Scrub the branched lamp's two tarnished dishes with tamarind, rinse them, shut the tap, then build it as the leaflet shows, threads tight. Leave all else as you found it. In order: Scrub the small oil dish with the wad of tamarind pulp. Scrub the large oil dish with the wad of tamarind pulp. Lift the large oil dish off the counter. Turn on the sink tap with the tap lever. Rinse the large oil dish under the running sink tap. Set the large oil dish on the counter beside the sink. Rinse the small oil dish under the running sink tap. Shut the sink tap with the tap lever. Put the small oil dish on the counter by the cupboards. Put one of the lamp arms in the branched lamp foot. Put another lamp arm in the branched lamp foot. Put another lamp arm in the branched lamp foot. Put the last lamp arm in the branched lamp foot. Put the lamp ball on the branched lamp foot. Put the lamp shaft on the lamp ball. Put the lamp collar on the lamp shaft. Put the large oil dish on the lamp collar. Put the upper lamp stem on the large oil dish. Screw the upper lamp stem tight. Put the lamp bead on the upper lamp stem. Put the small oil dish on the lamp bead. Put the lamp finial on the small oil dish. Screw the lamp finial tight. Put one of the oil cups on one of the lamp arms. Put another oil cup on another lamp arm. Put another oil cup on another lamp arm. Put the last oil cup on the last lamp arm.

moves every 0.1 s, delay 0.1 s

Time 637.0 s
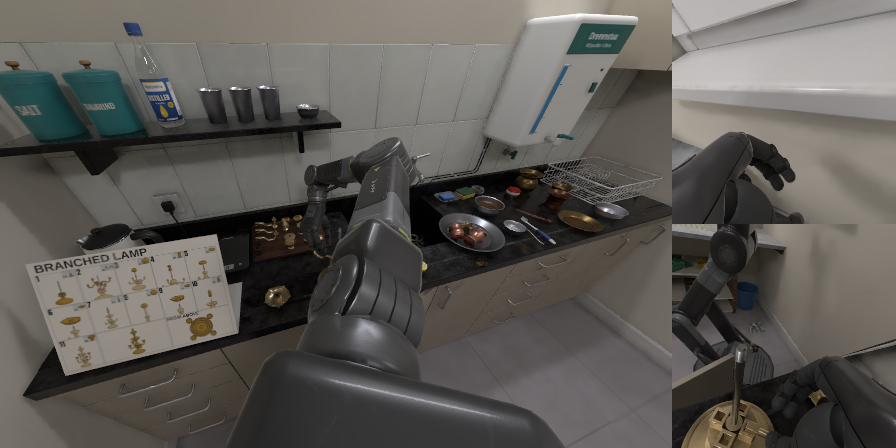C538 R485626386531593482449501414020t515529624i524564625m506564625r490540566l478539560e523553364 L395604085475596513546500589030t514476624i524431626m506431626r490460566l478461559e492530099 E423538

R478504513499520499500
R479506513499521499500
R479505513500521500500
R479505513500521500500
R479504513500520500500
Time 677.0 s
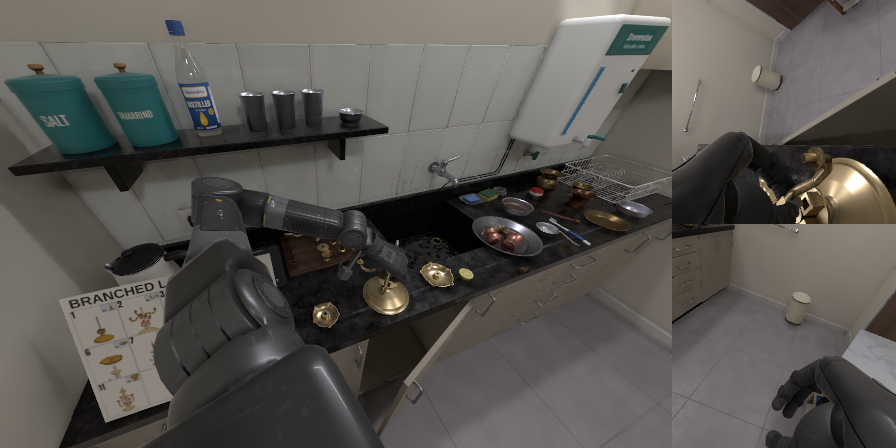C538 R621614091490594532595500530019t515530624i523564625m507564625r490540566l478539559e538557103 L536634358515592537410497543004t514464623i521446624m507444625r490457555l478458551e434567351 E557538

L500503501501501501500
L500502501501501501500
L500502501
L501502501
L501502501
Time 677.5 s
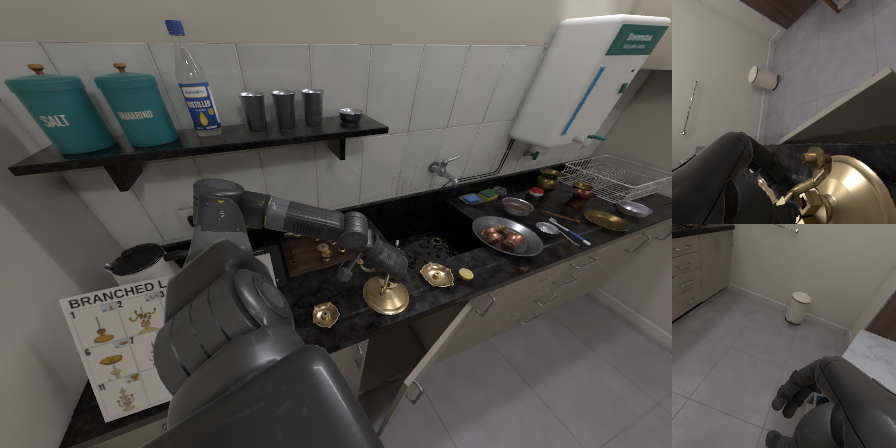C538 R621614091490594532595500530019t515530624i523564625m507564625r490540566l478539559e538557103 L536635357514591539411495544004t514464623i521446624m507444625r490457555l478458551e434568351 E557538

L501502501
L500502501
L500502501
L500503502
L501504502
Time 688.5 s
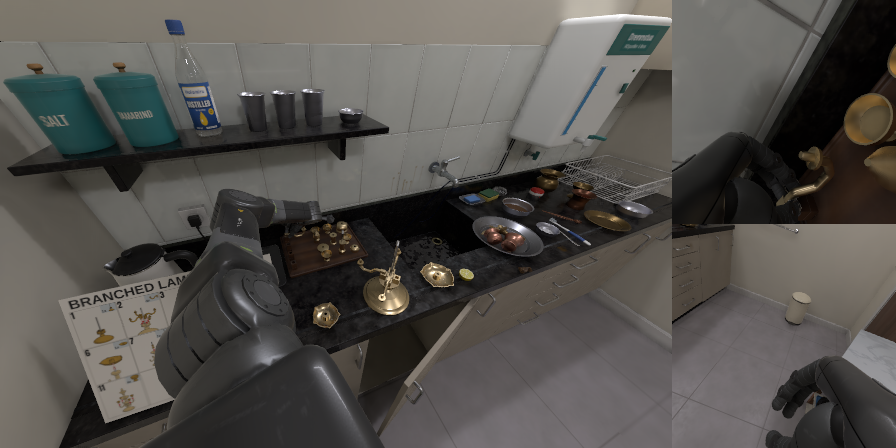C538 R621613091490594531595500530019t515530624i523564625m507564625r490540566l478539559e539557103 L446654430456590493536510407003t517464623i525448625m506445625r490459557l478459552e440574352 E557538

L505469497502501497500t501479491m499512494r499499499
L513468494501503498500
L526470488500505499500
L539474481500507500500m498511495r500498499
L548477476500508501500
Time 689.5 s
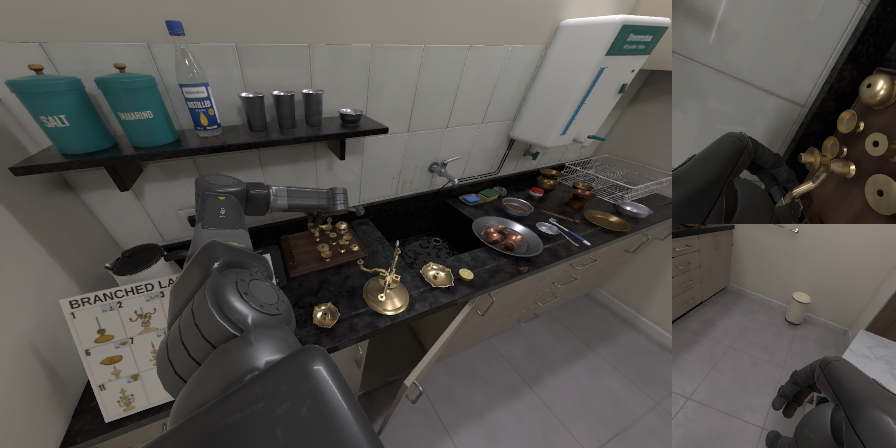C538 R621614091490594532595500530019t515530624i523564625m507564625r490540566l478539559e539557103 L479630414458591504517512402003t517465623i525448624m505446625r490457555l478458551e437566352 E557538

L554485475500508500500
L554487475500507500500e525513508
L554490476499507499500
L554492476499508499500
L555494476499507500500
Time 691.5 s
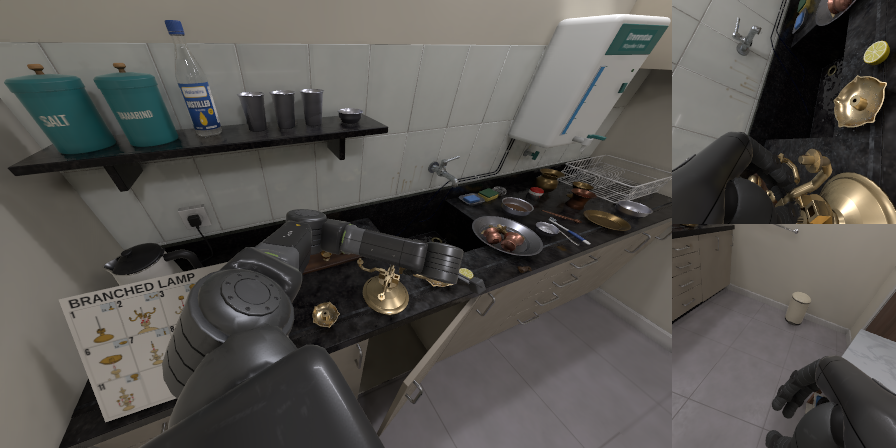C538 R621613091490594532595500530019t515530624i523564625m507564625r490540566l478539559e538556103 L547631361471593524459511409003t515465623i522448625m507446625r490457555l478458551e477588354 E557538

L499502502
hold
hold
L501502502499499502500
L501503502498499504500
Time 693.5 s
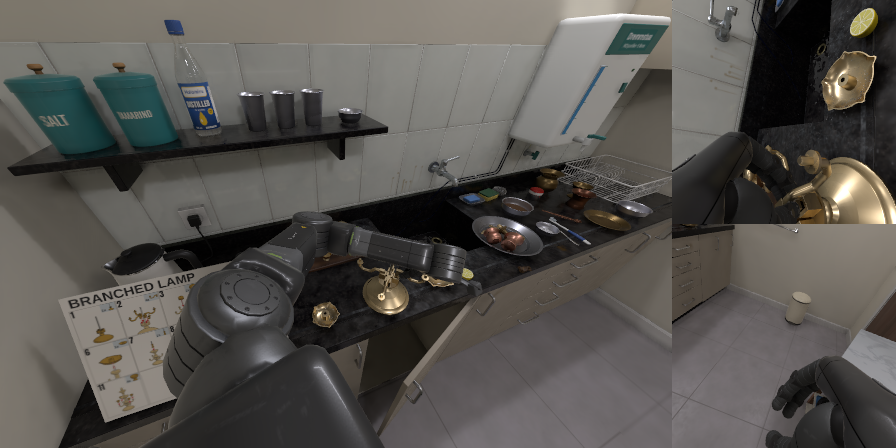C538 R621613091490594532595500530019t515530624i523564625m507564625r490540566l478539559e538556103 L547635362459590518461501408003t515465623i522448625m506445625r490457555l478458551e481590353 E557538

L500503501501500499500
L500503501
L501503501
L501504501
L500505501
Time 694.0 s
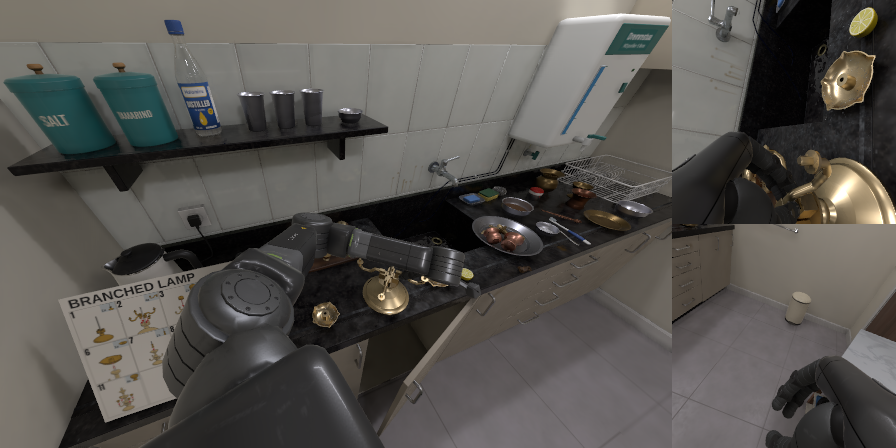C538 R621613091490594532595500530019t515530624i523564625m507564625r490540566l478539559e538556103 L548637362460590519461502408003t515465623i522448625m506445625r490457555l478458551e481590353 E557538

L500505502
L500506502
L500506501
L500507501
L500505501
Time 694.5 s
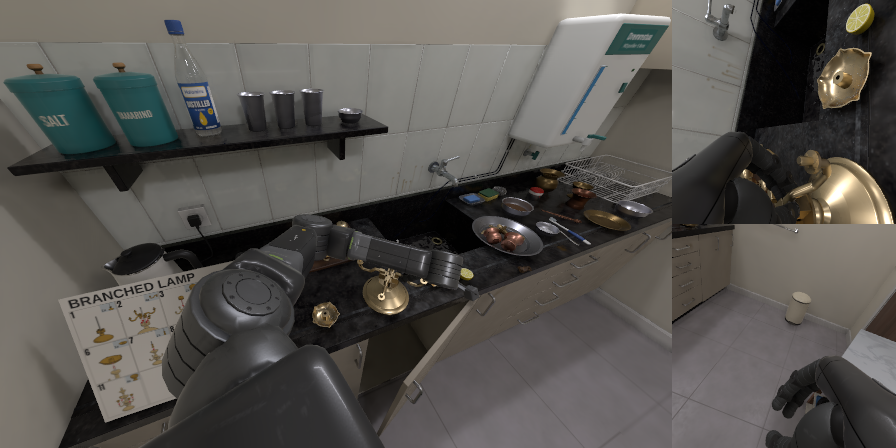C538 R621613091490594532595500530019t515530624i523564625m507564625r490540566l478539559e538556103 L547640362460590519461502408003t515465623i522448625m506445625r490457555l478458551e481592352 E557538

L500500501
hold
hold
hold
hold
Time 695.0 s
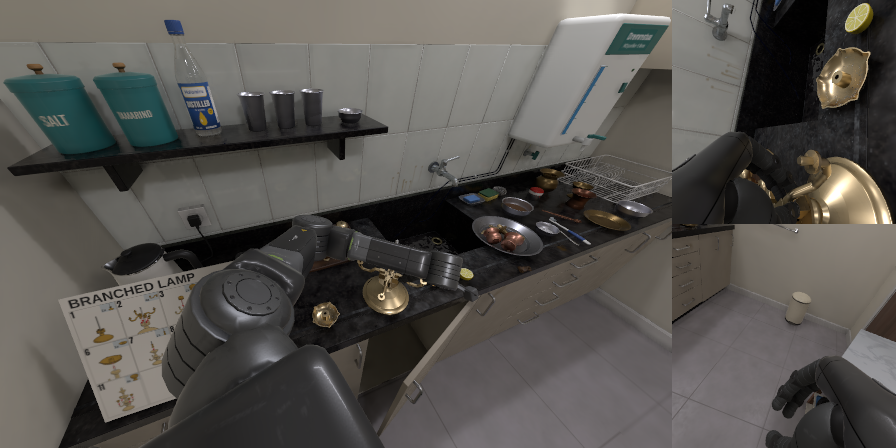C538 R621613091490594532595500530019t515530624i523564625m507564625r490540566l478539559e538556103 L547640362460590519461502408003t515465623i522448625m506446625r490457555l478458551e481592352 E557538

hold
Lt501479492i498511495m500509496
Lt501490497i499505498m500504498
Lt500501500i500499500m499500500
Lm499499500
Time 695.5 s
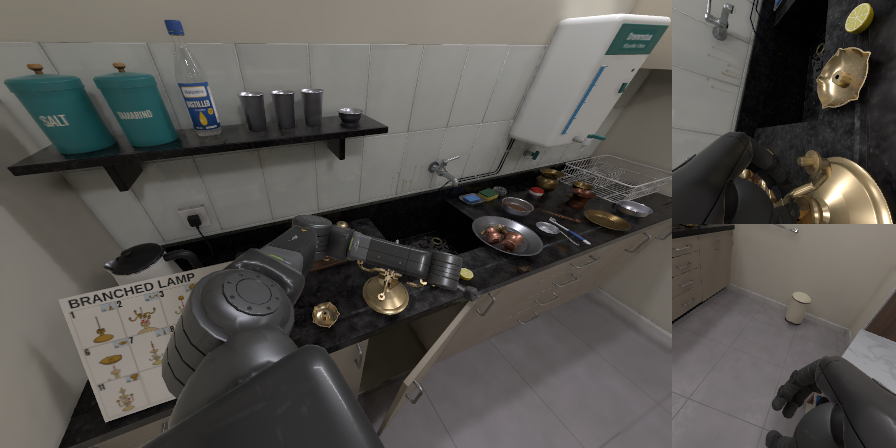C538 R621613091490594532595500530019t515530624i523564625m507564625r490540566l478539559e538556103 L547640362460590519461502408005t515466624i523447625m506445625r490457555l478458551e481592353 E557538

Lt499501500i500499500m500498500
Lt500501500i500498500m500498500
Lt500503500i500497500m500496500
Lt500506500i500490500m500491500r500501502l500501501
Lt500505500r500502506l500502505
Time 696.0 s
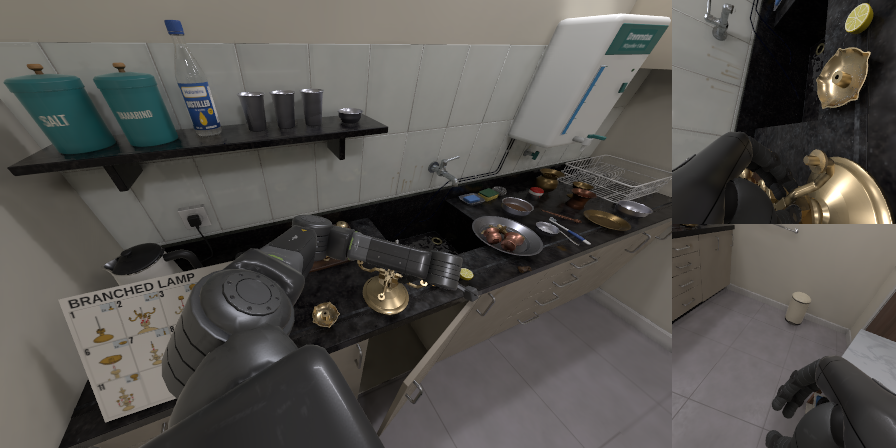C538 R621613091490594532595500530019t515530624i523564625m507564625r490540566l478539559e538556103 L547640362460590519461502408014t515470624i523442625m506440625r490457556l478459551e481592353 E557538

Lt500501500i501494500m501496500r500502504l500501504
Li501498500r500501507l501501506
Lr500501505
Lr500501505l501501504
Lr500500502
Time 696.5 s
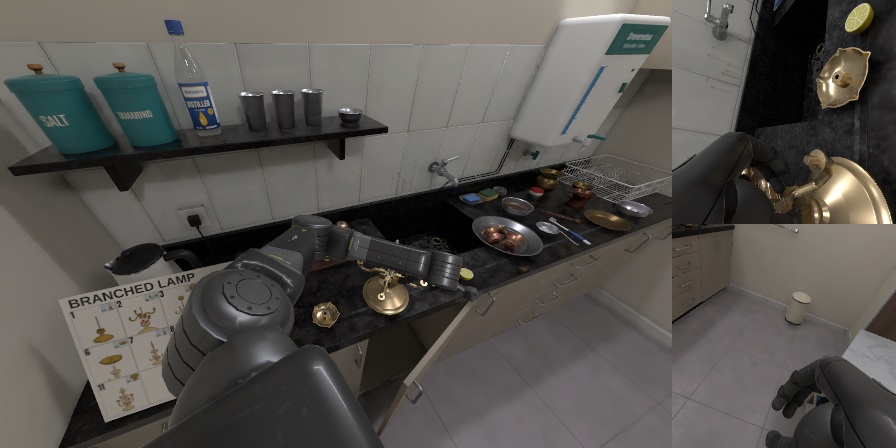C538 R621613091490594532595500530019t515530624i523564625m507564625r490540566l478539559e538556103 L547640362460590519461502408020t515471624i524436625m507436625r490460565l479461558e481592353 E557538

Lr500500501
hold
L501497501
L502487501
L504475501500499500500t500504500i500495500m500495500
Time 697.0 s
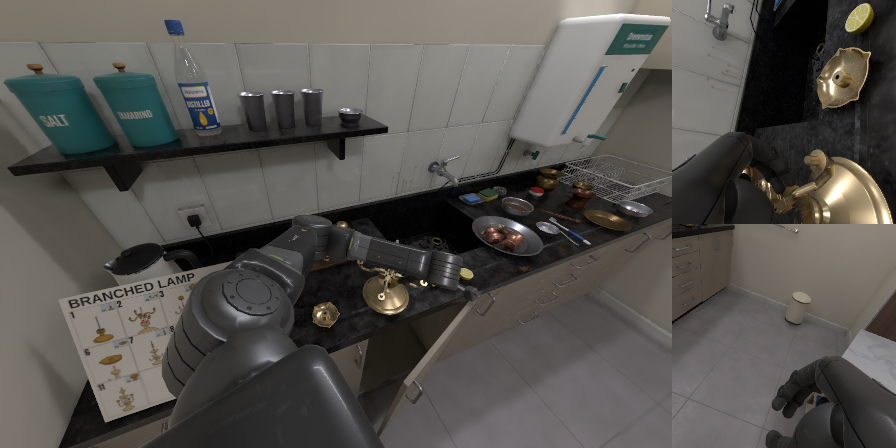C538 R621613091490594532595500530019t515530624i523564625m507564625r490540566l478539559e538556103 L548638362460590519461502408020t515471624i524436625m507436625r490460566l479461559e481591353 E557538

L511466503499497499500t500510500i500490500m500490500
L516467510499495497500t500515500i500485500m500485500
L512479530498491494500t500516500i500484500m500484500
L503493548498487492500
L497500560499484490500
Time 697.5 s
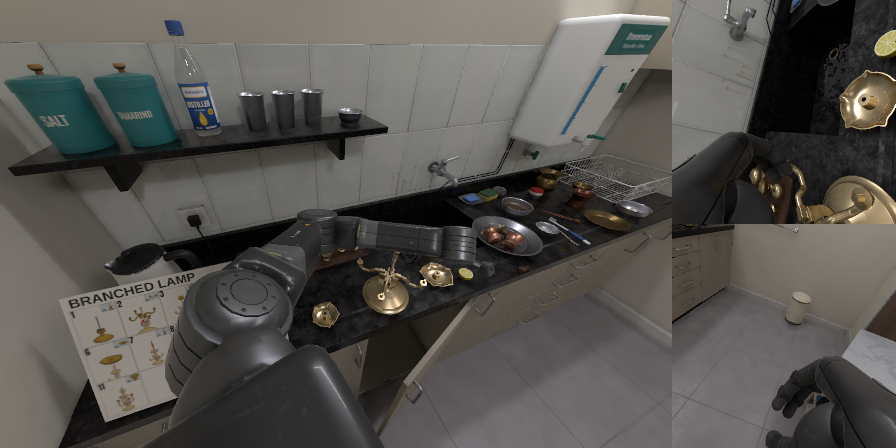C538 R621614091490594532595500530019t515530624i523564625m507564625r490540566l478539559e537556104 L552626372465593513472503404057t515489624i524417625m507417625r490460566l479461559e484587354 E557538

L496503561499483489500e492493504
L495503559500483488500
L494503556501484488500
L491504552502484488500
L488506550503484488500
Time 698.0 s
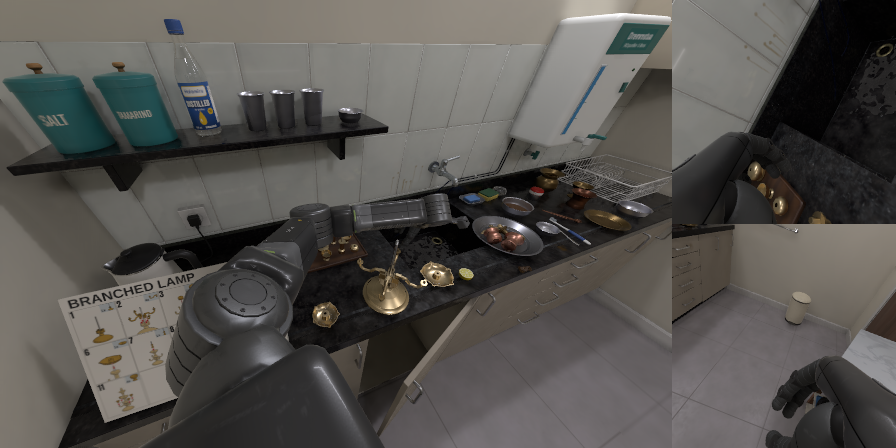C538 R621613091490594532595500530019t515530624i523564625m507564625r490540566l478539559e538556103 L550628398480598505500505400060t515491624i524416625m507415625r490460566l479461559e482585355 E557538

L484507548503483489500
L482508545503483489500
L480508541504484489500
L478509538505484489500e491500501
L475511536506484489500e490500501
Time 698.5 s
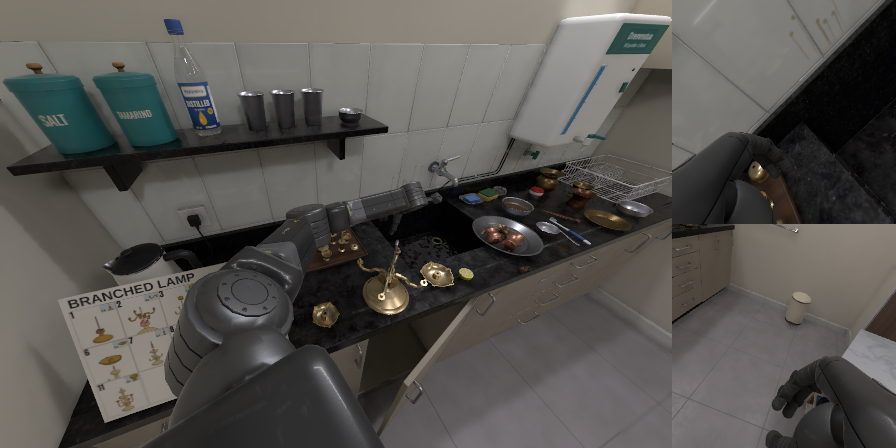C538 R621613091490594532595500530019t515530624i523564625m507564625r490540566l478539559e538556103 L542631418497600507529508404061t515491624i524416625m507415625r490460566l479461559e479585355 E557538

L472513534506483490500
L470514533506484490500
L468516531507484491500
L465518530508484491500
L463520528508483492500
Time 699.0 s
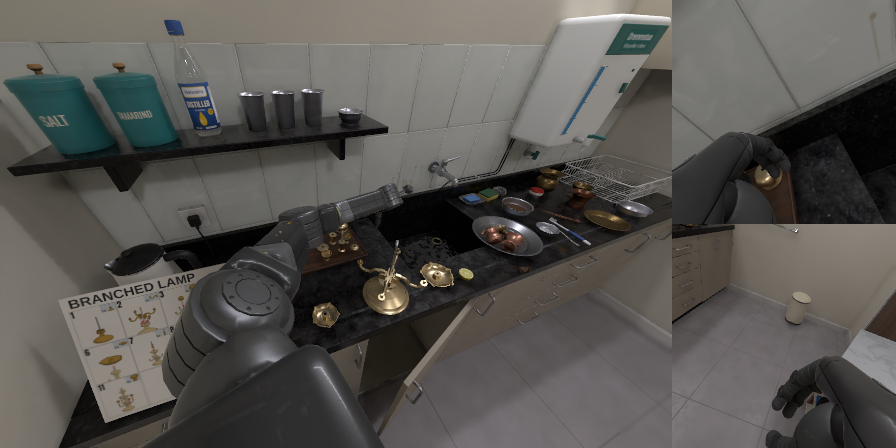C538 R621614091490594532595500530019t515530624i523564625m507564625r490540566l478539559e538557103 L527639434510598519555511417061t515491624i524416625m507415625r490460566l479461559e475588354 E557538

L461521528508483492500
L460523526509484493500
L460523525509484493500
L462522524509485494500
L470518519507488496500
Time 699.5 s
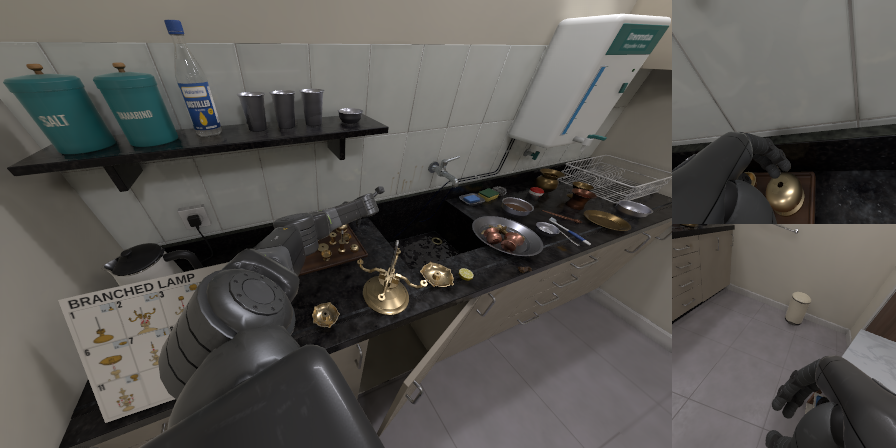C538 R621613091490594532595500530019t515530624i523564625m507564625r490540566l478539559e538557103 L508649447514592536577513437061t515491624i524416625m507415625r490460566l479461559e473592353 E557538

L478513514506491497500
L489507507
hold
hold
hold
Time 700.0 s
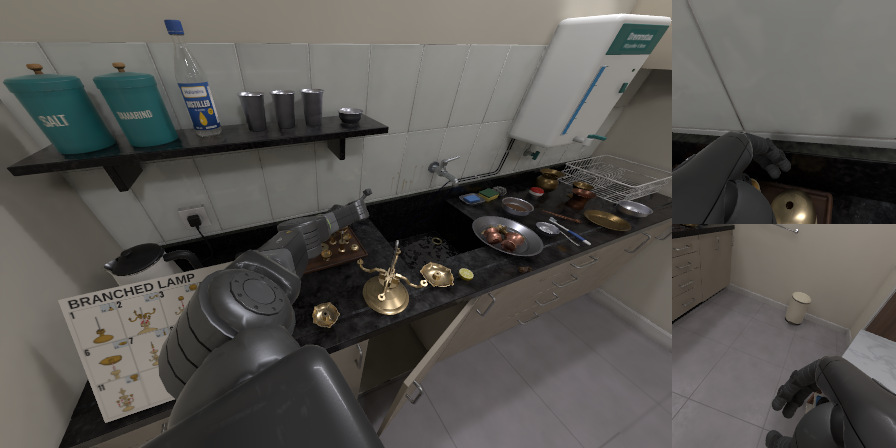C538 R621614091490594532595500530019t515530624i523564625m507564625r490540566l478539559e538557103 L502652451514590542582514444061t515491624i524416625m507415625r490460566l479461559e475593352 E557538

L500501501
L500509500
L500517499
L500521499
L500519500
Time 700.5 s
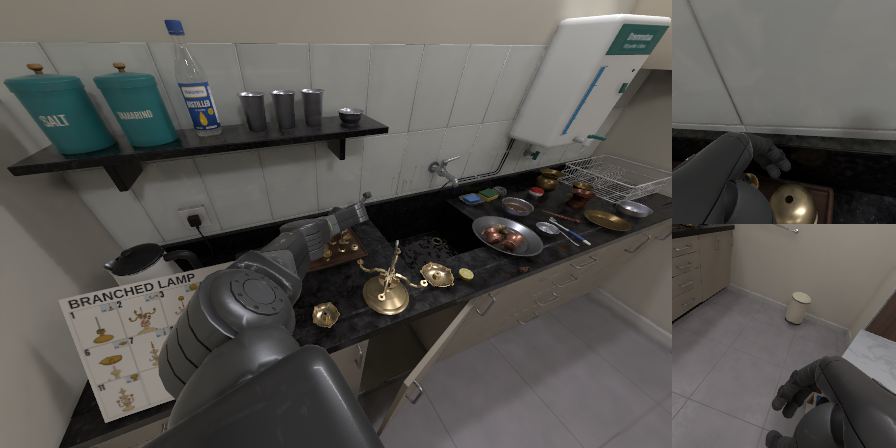C538 R621614091490594532595500530019t515530624i523564625m507564625r490540566l478539559e538557103 L501658450513590542582514444061t515491624i524416625m507415625r490460566l479461559e478595351 E557538

L500512500
L501505500
hold
Lt500496500i500503500m500503500
Lt500493500i500505500m500505500
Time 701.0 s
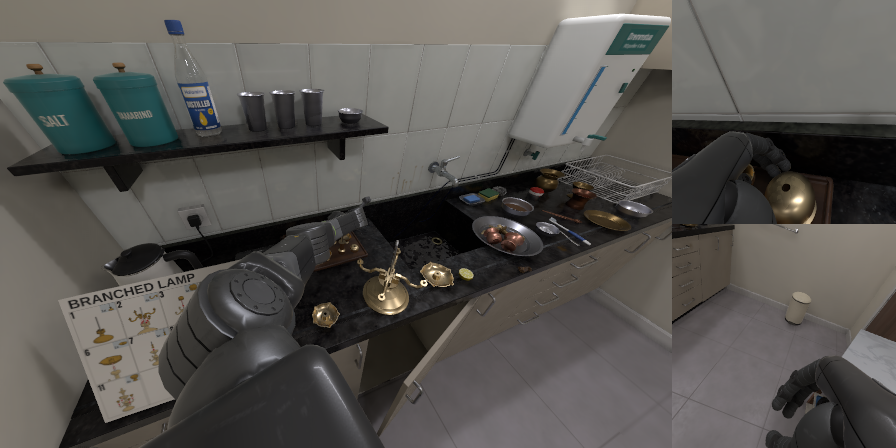C538 R621614091490594532595500530019t515530624i523564625m507564625r490540566l478539559e538557103 L501661450513590542582514444059t515490624i524416625m507416625r490460566l479461559e480596350 E557538

Li500505500
Lt500495500i500505500m500505500
Lt500501500i500505500m500505500
Li500505500m500499500
Lt500499500i500501500m499500500
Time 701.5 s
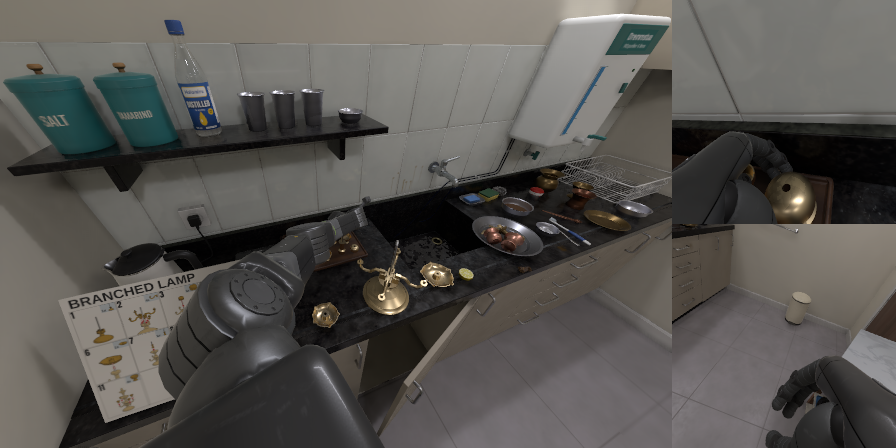C538 R621614091490594532595500530019t515530624i523564625m507564625r490540566l478539559e538557103 L501661450513590542582514444050t515487624i524423625m507421625r490460566l479461559e480596350 E557538

Lt501490500i500502500m500503500r500500499l500500499
Lt501483498i499507499m500508498r500500497l500500497
Lt501479497i499510499m500510498l501500497
Lt501481497i499510498r500500497
Lt502480497i499512498m500511498r500500497l501499497
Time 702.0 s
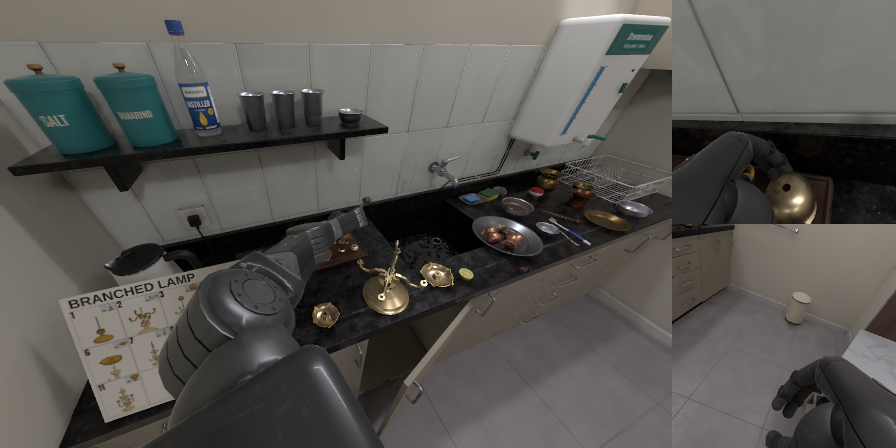C538 R621614091490594532595500530019t515530624i523564625m507564625r490540566l478539559e538557103 L501661450513590542582514444046t515484624i524424625m506422625r490460563l479461557e480596351 E557538

Lt502480496
Lr500500497
Lr500499497l500500498
hold
hold
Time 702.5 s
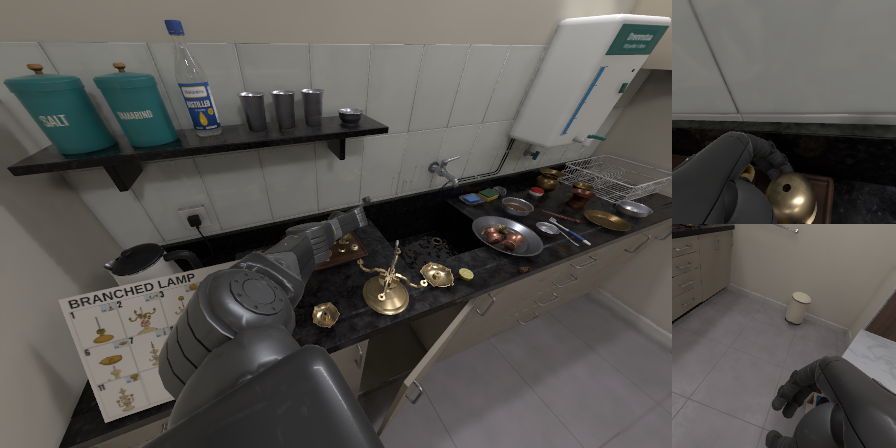C538 R621614091490594532595500530019t515530624i523564625m507564625r490540566l478539559e538557103 L501661450513590542582514444046t515484624i524424625m506422625r490459558l479460553e480596351 E557538

Lr500499498l500499499
L500502501
hold
Lr499499499l500499499
hold
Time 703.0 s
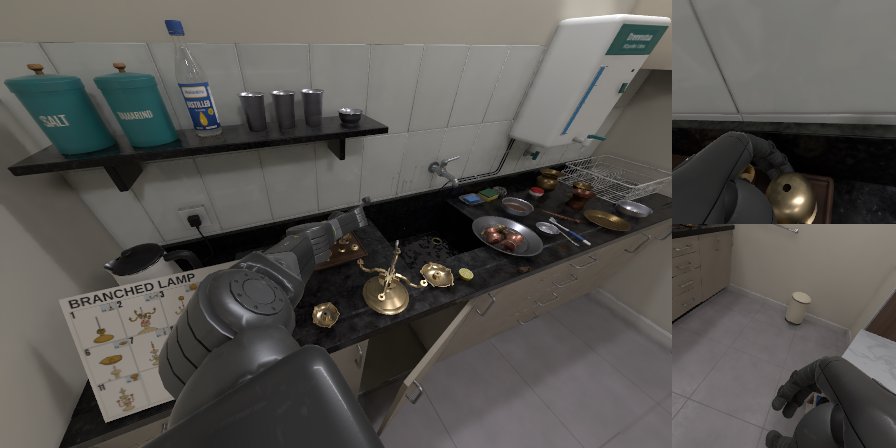C538 R621614091490594532595500530019t515530624i523564625m507564625r490540566l478539559e538557103 L501661450514590542582514444046t515484624i524424625m506422625r490458557l478459552e480596351 E557538

hold
L502488502
L506475502500502501500e483490507
L520465503500507500500e484486509
L535465501499513500500
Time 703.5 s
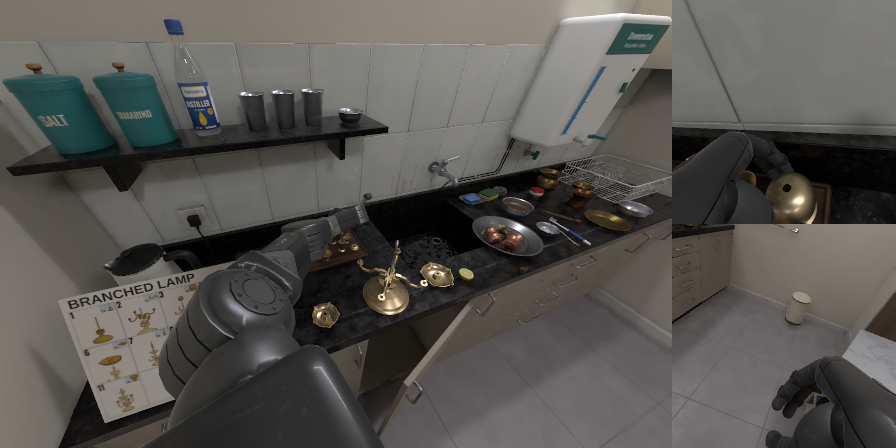C538 R621613090490594532595500530019t515530624i523564625m507564625r490540566l478539559e538557103 L504653450514590541580515441046t515484624i524424625m506422625r490458556l478458551e475593352 E557538

L547465501499517500500
L550465500500520501500
L549466496500521500500
L544466491500521500500
L535465483499521500500
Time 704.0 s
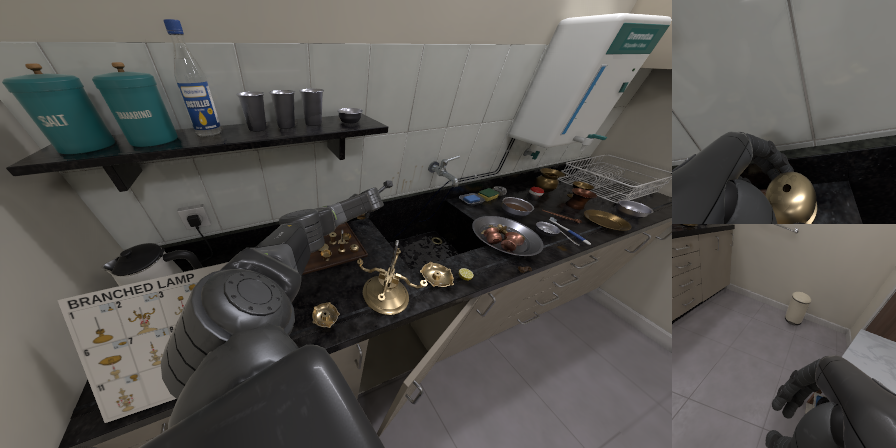C538 R621613091490594532595500530019t515530624i523564625m507564625r490540566l478539559e538557103 L527637449526590534557514419046t515484624i524424625m506422625r490458556l478458551e475588354 E557538

L528465475499521500500
L518464466499521500500e461485504
L512465458500521500500e455482503
L505466453500521500500e454478502
L503468449499521500500
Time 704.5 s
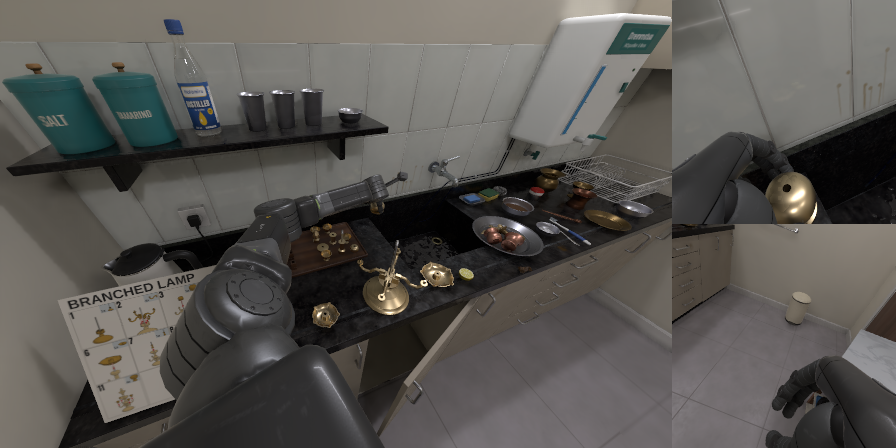C538 R621613091490594532595500530019t515530624i523564625m507564625r490540566l478539559e538556103 L537620431535591523525515404046t515484624i524424625m506422625r490458556l478458551e458580356 E557538

L502469449499521500500
L502471447499521499500
L502474446499520499500
L501476445499519499500
L501478444499519499500
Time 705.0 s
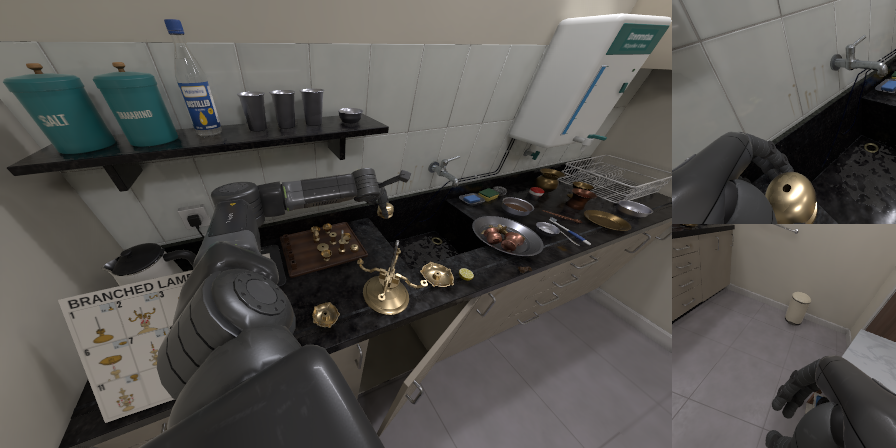C538 R621613091490594532595500530019t515530624i523564625m507564625r490540566l478539559e538557103 L538607405541591510493515401046t515484624i524424625m506422625r490458556l478458551e440569353 E557538

L501480444499519499500
L501482444499519499500
L501483446498518499500
L501485456498514499500
L501489468499511500500
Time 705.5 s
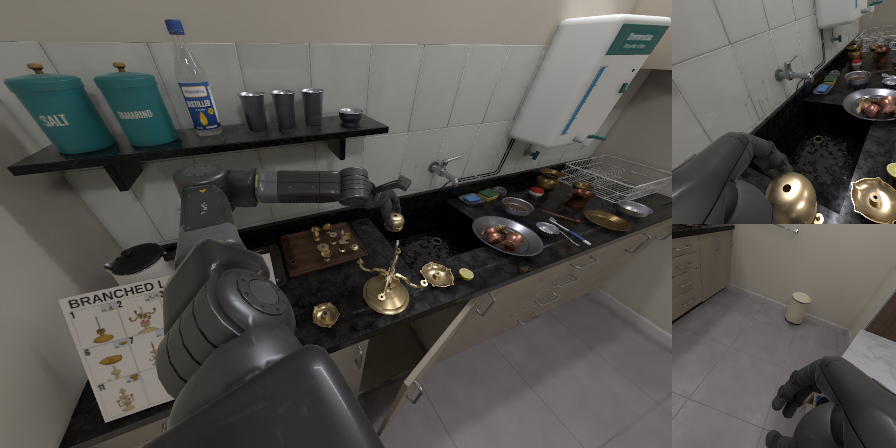C538 R621613091490594532595500530019t515530624i523564625m507564625r490540566l478539559e538557103 L539599378543590497465514408046t515484624i524424625m506422625r490458556l478458551e430557349 E557538

L501494483
L501497494
hold
hold
Lt503479496r500499499
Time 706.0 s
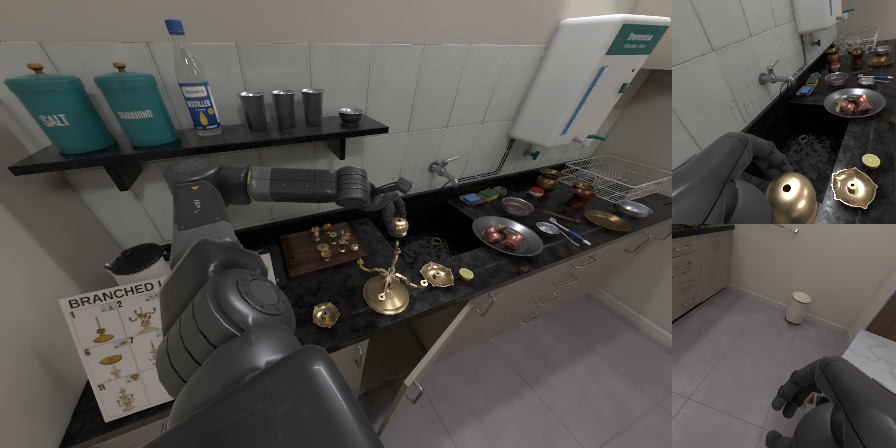C538 R621613091490594532595500530019t515530624i523564625m507564625r490540566l478539559e538557103 L539597373543590495460514410046t515484624i524424625m506422625r490458556l478458551e429556348 E557538

L500500497499500500500
L499501489498500500500
L499503483
L499504483498500500500
L500504488
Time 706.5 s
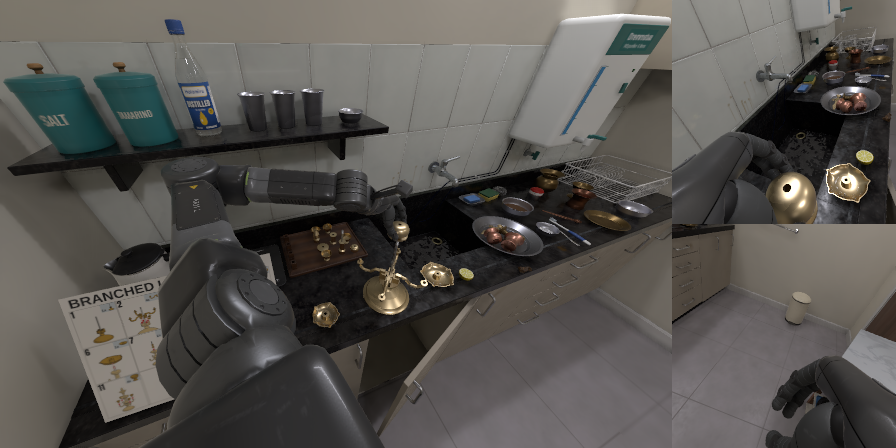C538 R621613091490594532595500530019t515530624i523564625m507564625r490540566l478539559e538557103 L538599368543590493460512409046t515484624i524424625m506423625r490457556l478458551e429555348 E557538

hold
hold
hold
hold
L500501501
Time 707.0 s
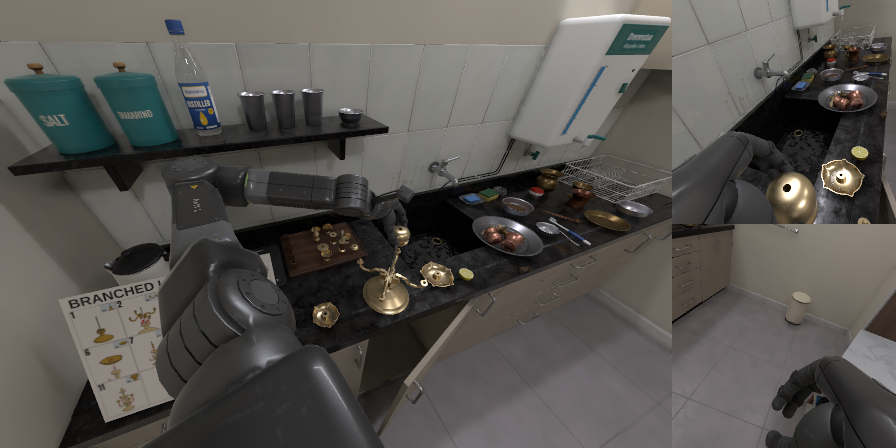C538 R621613091490594532595500530019t515530624i523564625m507564625r490540566l478539559e538557103 L538599366543590492460511409046t515484624i524424625m506423625r490457556l478458551e429555348 E557538

L500503501
L500505501
L501505501
L501505501
L500504501
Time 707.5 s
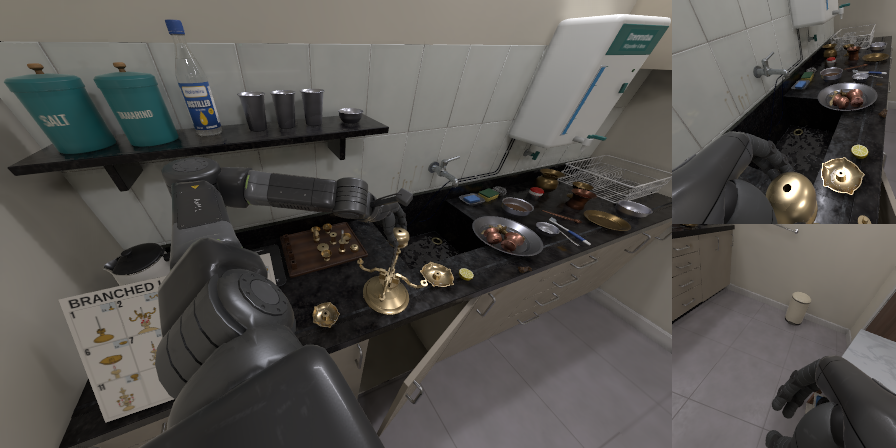C538 R621613091490594532595500530019t515530624i523564625m507564625r490540566l478539559e538557103 L538602366543590492460511409046t515484624i524424625m506423625r490457556l478458551e429556348 E557538

hold
L500501501
L501500501
hold
hold
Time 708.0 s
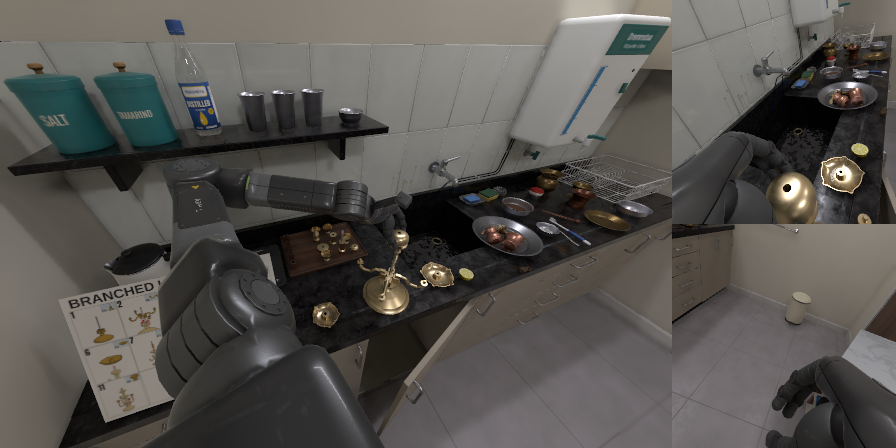C538 R621613091490594532595500530019t515530624i523564625m507564625r490540566l478539559e538557103 L538603366543590492460511409046t515484624i524424625m506423625r490457556l478458551e429556348 E557538

L500509501
L500521501
L500532501499501501500
L501535502
L501536502
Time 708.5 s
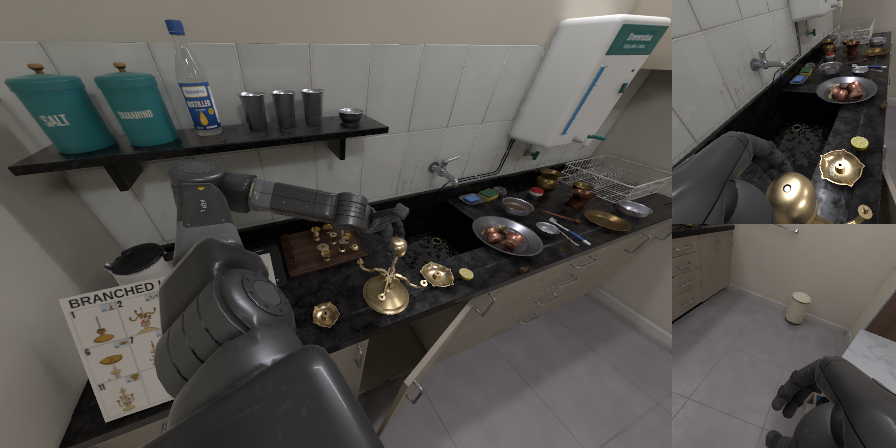C538 R621613091490594532595500530019t515530624i523564625m507564625r490540566l478539559e538557103 L538613366542590491459510409046t515484624i524425625m506423625r490457556l478458551e430558349 E557538

L500536502
L501536501
L501536501500499500500
L501531501
L500525501t501483497i499507499m500507498
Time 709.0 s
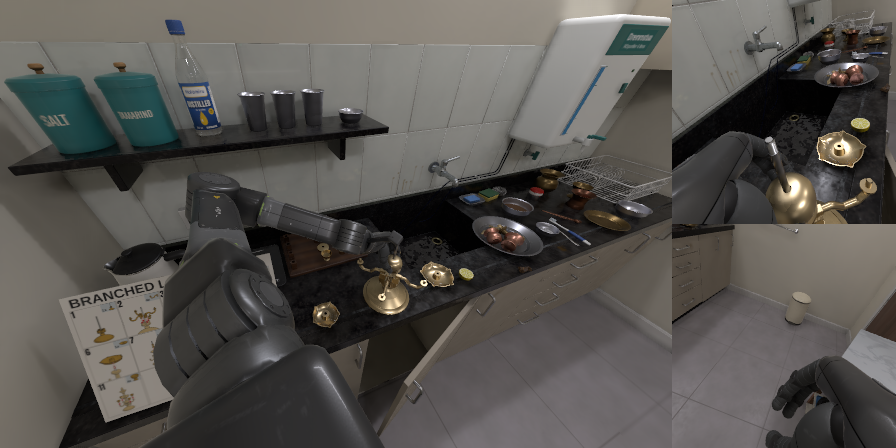C538 R621613091490594532595500530019t515530624i523564625m507564625r490540566l478539559e538557103 L538630366543590491459511409046t515485624i524425625m506423625r490457556l478458551e433565350 E557538

L500514501t500494500i500502500m500502500
L500506501t500501500i500499500m500499500
L500502501t500501500i500499500
Lt500501500i500498500m500498500
Lt500502500i500498500m500497500
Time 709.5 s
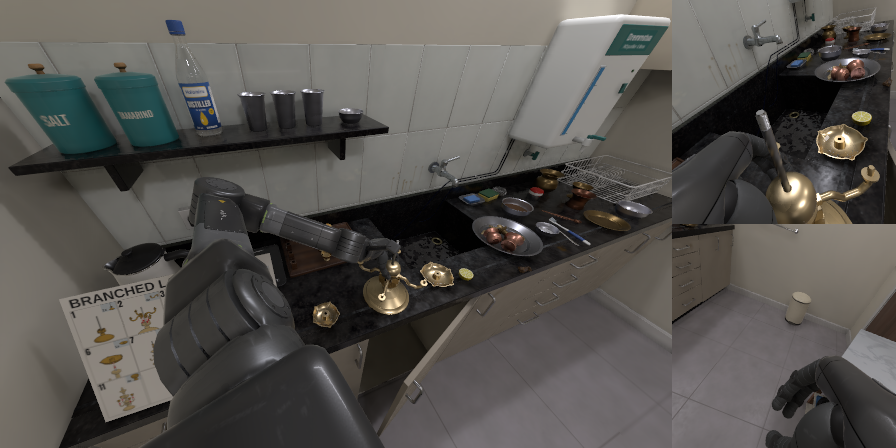C538 R621614091490594532595500530019t515530624i523564625m507564625r490540566l478539559e538557103 L538634366543590492460511409050t515487624i525422625m506421625r490457556l478458551e434567351 E557538

Lt500505500i500494500m500494500r500501501l500501501
Lt500506500i499493500r500501502
Lt500503500r500502506l501502505
Lr500501504l501501504
Lr500503504l501502504
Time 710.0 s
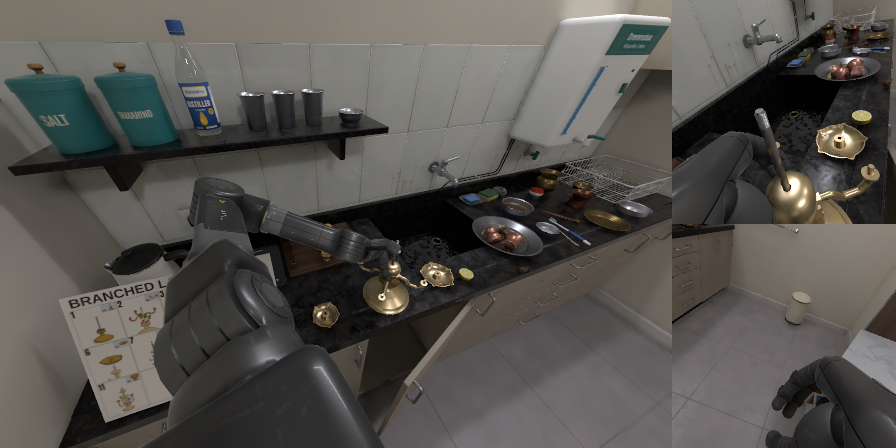C538 R621613091490594532595500530019t515530624i523564625m507564625r490540566l478539559e538557103 L538634366543590492460511409062t515492624i524415625m506416625r490459561l479460555e434567351 E557538

Lr500501505l500501504
Ll500500504
Lr500499503
hold
hold
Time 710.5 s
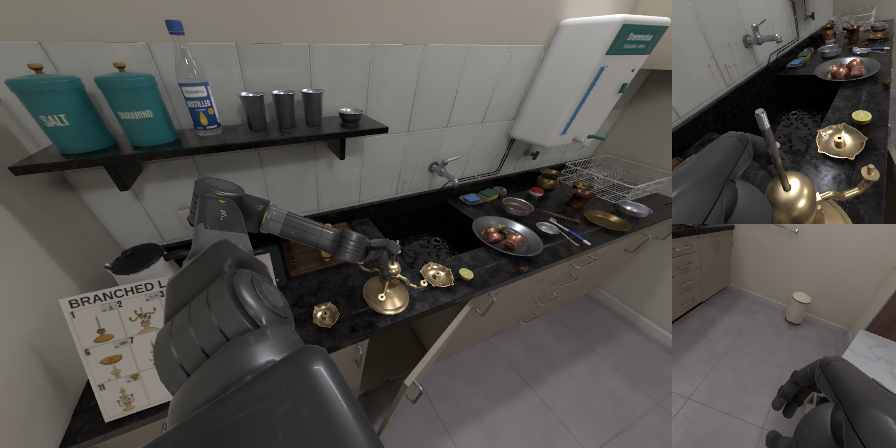C538 R621613091490594532595500530019t515530624i523564625m507564625r490540566l478539559e538557103 L538634366543590492459511409061t515492624i524415625m506416625r490460566l478461560e434567351 E557538

L500487503
L497476506500500501500t500497500i500503500m500503500
L488472518501498503500t500492500i500508500m500509500
L478480531501496506500t500488500i500512500m500512500
L470486543501495508500t500498500i500503500m500501500
